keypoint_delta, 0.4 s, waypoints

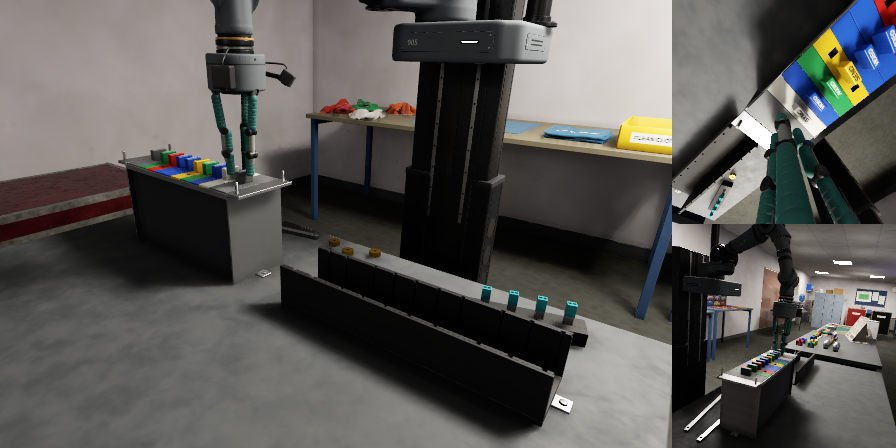R -173 193 794, 0 100 1, -79 -1 62, 27. Base. Camera 408, 1 36 93, 100 -2 0

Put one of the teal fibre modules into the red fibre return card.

R555474479508500497491500501 B500500500
